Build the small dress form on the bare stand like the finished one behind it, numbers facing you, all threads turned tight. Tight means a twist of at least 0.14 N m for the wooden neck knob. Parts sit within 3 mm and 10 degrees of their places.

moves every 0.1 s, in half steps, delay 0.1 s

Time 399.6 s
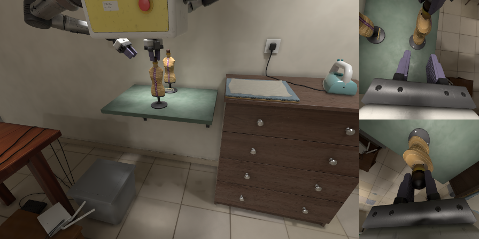C531 R462557517500600500588500548024e537478514 L430552529568571482473500404035e331496497

R500500502500608500500
R502500502500610500500
R502500502500610500500
R502500502500610500500
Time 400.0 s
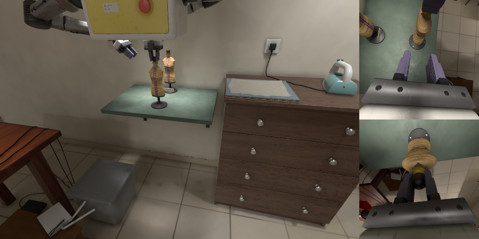C531 R462557517500600500595500468024e538480514 L430552528568571482474500404035e331496497

R502500502500610500500
R502500502500610500500e506510498
R502500502500610500500
R504500502500610498500
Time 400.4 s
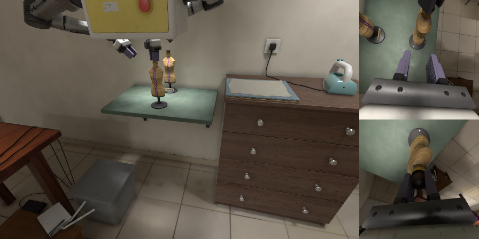C531 R462557517499600500541500409024e539483514 L430552529568571482473500404035e331496497

R504500500500608498500e506514498
R504500500500608500500
R504500500500610500500
R504500500500610498500e504512498
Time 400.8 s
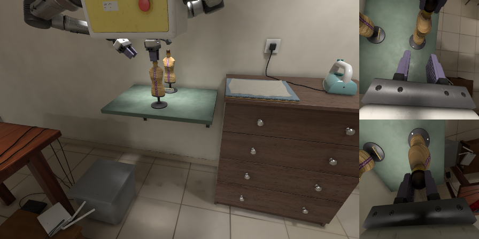C531 R462557517499600500461500408024e540487513 L430552529568571482473500404035e331496497

R504500500500610500500
R504500498500608500500
R502500498498608500500
R502500498498610500500e504518496
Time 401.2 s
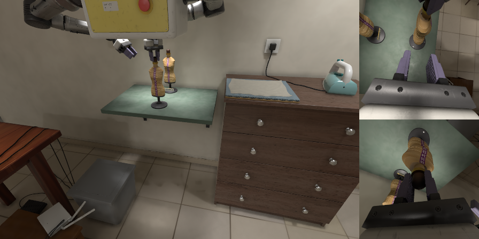C531 R462557517500600501406500465024e541491512 L430552529568571482473500404035e331496497

R502500498500610500500
R502500498500610500500
R502500498498610500500e506524494
R502500498498608500500
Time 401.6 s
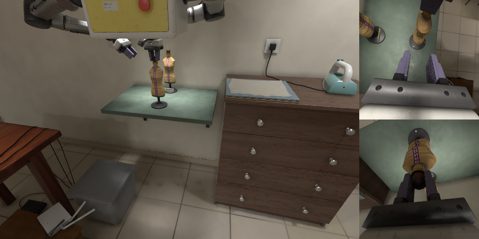C531 R462557517500600501411500546024e542496511 L430552529568571482473500404035e331496497

R500500498500608500500
R500500498500602500511e502522494
R500500500500568500500
R500500500500530500500
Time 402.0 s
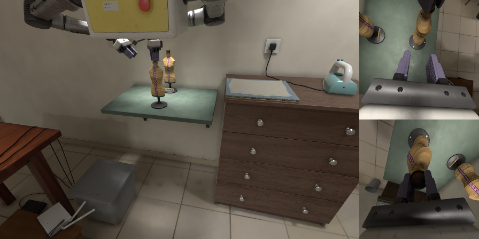C531 R462557517500600500467500594024e543501510 L430552529568571482473500404035e331496497

R500500500500510500500
hold
hold
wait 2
R500500500500454500500
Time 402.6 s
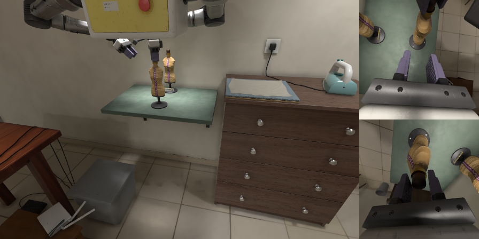C531 R462557517500600500474500597035e543502510 L430552529568571482473500404035e331496497

R500500500500408500500
R500498500500390500500e498470508
R500498500500392500500
R500500500500390500500
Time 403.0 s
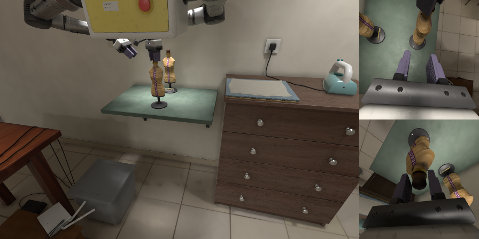C531 R462557517500600500428500570035e543498511 L430552529568571482473500404035e331496497

R500500500500390500500e496474506
R500500500500392500500
R500500500500392500500
R500500498500390500500
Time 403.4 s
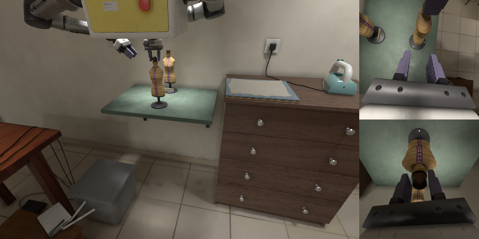C531 R462557517500600501400500495035e542492512 L430552529568571482473500404035e331496497

R500500500500390500500e494478504
R500500502500390498500
R500500500500390498500
R500500498500390500500e492478504
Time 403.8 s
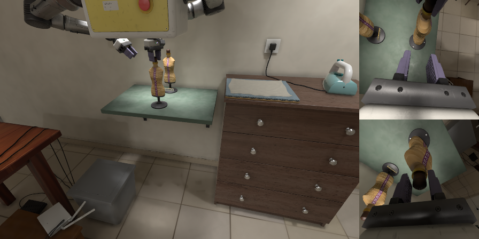C531 R462557517500600500436500423035e541488513 L430552529568571482473501404035e331496497

R500500500500392500500
R500498502500392500500
R500498500500390500500
R500500500500390500500
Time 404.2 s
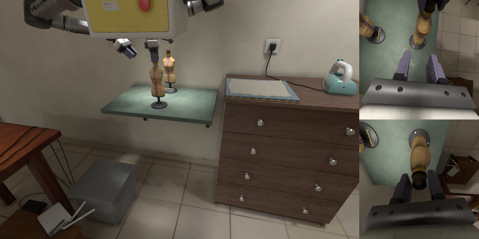C531 R462557517500600500513500401035e539484513 L430552529568571482473500404035e331496497

R500500500500390500500e494484502
R500500500500392500500
R500500500500392500500
R500500500500390500500e492484502
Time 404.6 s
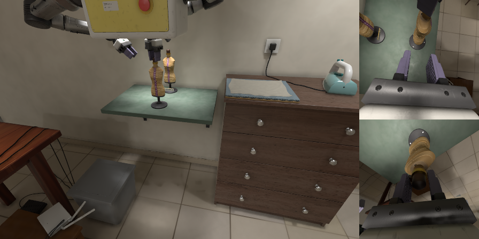C531 R462557517500600500581500442035e538481514 L430552529568571482473500404035e331496497

R500500500500390500500
R500500500500390500500
R500500500500390500500
R500500500500392500500e494484502
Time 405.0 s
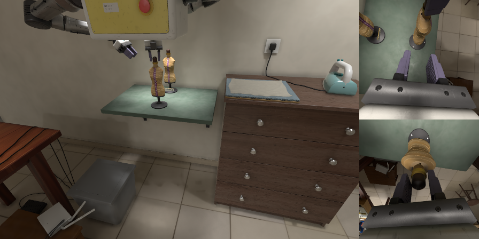C531 R462557517500600500598500520035e537479514 L430552529568571482474500404035e331496497

R500500500500392500500
R500500500500390500500
R500500500500398500479
R500500500500432500500
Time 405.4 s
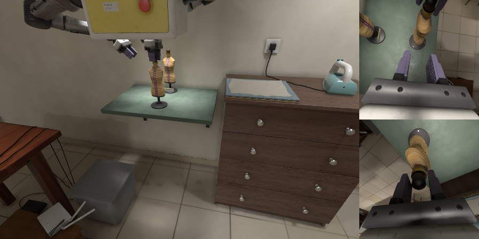C531 R462557517500600500552500585035e536477514 L430552529568571482473501404035e331496497

R500500500500470500500
R500500500500492500500
hold
hold
